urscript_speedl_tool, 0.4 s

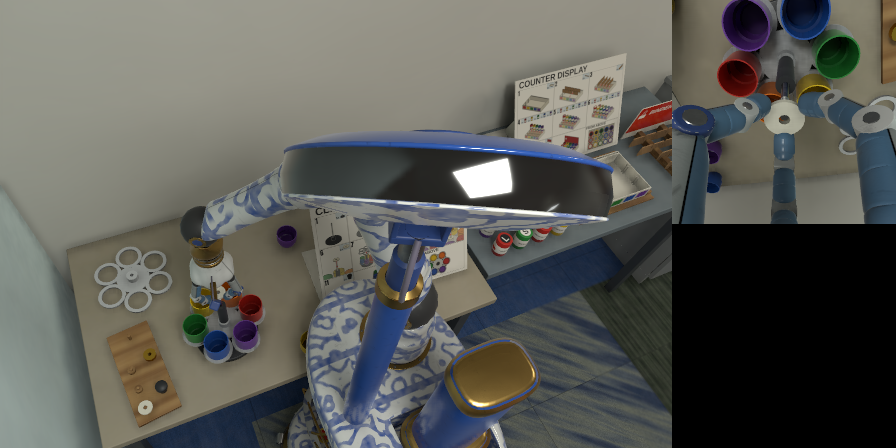R -180 1081 568, 2 100 1, -95 1 31, 26, tips 0 -20 147, 19 10 147, -19 11 146. Base. Camera 1298, 6 82 57, 100 -7 0

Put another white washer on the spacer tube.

speedl(in_tool([0.001, 0.001, 0.010, -0.01, 0.01, 0.00]), a=5)
rq_move(236)
set_thumb([0.000, 0.000, 0.000])
set_index([0.000, 0.000, 0.000])
set_middle([0.000, 0.000, 0.000])
set_base([0.000, 0.000, 0.000])
